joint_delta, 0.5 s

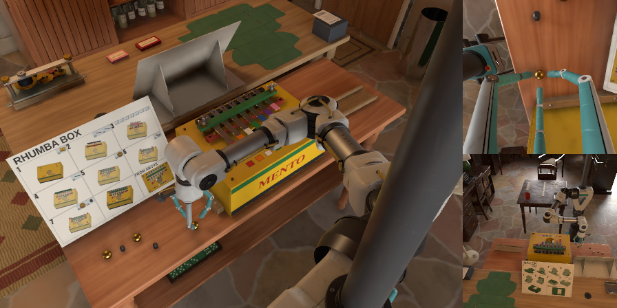R joints 78 35 -87 122 75 -92 128, 489 -51 805, 0 0 -100, 74 -67 0, 38, tips 0 -25 199, 22 13 200, -22 12 200. Torso joints 298. Base. Camera -12 245 1759, 49 -44 -76, -66 -75 0

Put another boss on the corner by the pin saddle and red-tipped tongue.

R490500492495485509494500i500500500m500500499 B500500500
